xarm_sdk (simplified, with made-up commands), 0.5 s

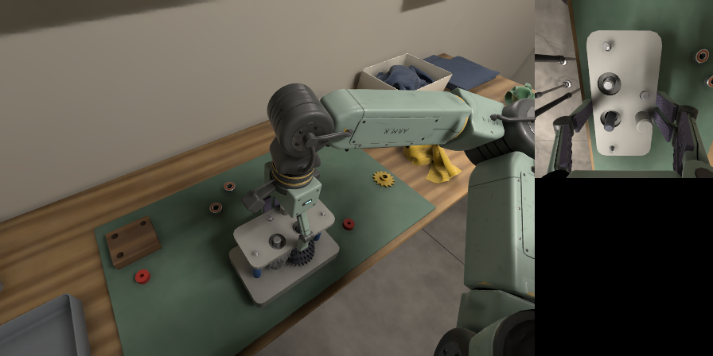R 570 44 978, 0 0 -100, 100 -2 0, 92. Base. Camera 369 227 1421, 54 -37 -75, -56 -83 1
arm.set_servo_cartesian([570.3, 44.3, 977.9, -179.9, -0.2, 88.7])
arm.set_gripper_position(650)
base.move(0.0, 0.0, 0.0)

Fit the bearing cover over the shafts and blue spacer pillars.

arm.set_servo_cartesian([571.2, 45.7, 979.5, -179.9, -0.3, 89.2])
arm.set_gripper_position(569)
base.move(-0.2, -0.2, 0.0)
